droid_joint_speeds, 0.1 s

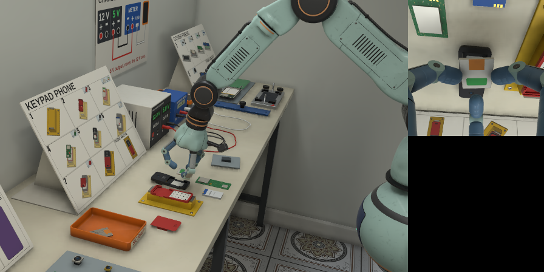R joints -10 41 96 -6 24 -58, 556 96 47, 20 1 -98, 29 96 7, 35, tips 0 -26 133, 23 14 133, -20 12 132. Torso joints 284. Base. Camera 17 1185 654, 37 -85 -38, -90 -44 9

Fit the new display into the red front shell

[-0.43, 0.20, -0.42, -0.42, 0.32, 0.91, 0.86, 0.000, 0.000, 0.000, 0.000, 0.000, 0.000, 0.000, 0.000, 0.000, 0.000, 0.000, 0.000, 0.00]
